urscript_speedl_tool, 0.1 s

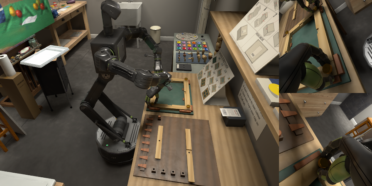R 70 876 1004, 0 100 0, -93 0 -36, 30, tips 15 25 124, 23 70 126, 6 70 125, -10 40 62, -22 39 56. L 124 875 1365, 1 100 1, 1 -1 100, 30, tips 16 -24 125, 24 -69 126, 7 -70 125, -10 -40 63, -22 -39 57. Base. Camera 926, -2 61 79, 100 3 0

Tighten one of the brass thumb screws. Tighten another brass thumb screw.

speedl(in_tool([0.004, 0.000, -0.003, -0.01, 0.03, -1.37]), a=5) # right
rq_move(174) # right
set_thumb([0.000, 0.000, 0.000]) # right
set_index([0.000, 0.000, 0.000]) # right
set_middle([0.000, 0.000, 0.000]) # right
set_ring([0.001, -0.006, 0.015]) # right
set_little([0.003, -0.007, 0.011]) # right
speedl(in_tool([0.011, -0.008, 0.000, -0.03, 0.06, -1.42]), a=5) # left
rq_move(177) # left
set_thumb([0.000, 0.000, 0.000]) # left
set_index([0.000, 0.000, 0.000]) # left
set_middle([0.000, 0.000, 0.000]) # left
set_ring([0.000, 0.000, 0.000]) # left
set_little([0.000, 0.000, 0.000]) # left
set_base([0.000, 0.000, 0.00])
